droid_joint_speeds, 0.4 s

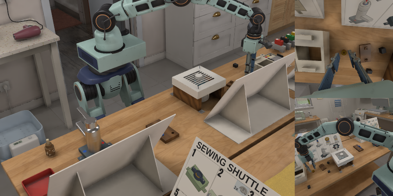R joints -45 66 11 49 -10 65 33, 470 507 48, -1 0 -100, 34 -94 0, 35. Torso joints 418. Base. Camera 1465 -778 921, -70 48 -54, 59 81 -5

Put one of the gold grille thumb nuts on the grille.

[0.00, 0.07, -0.01, 0.01, 0.00, -0.09, 0.00, 0.75, 0.000, 0.000, 0.000, 0.000]
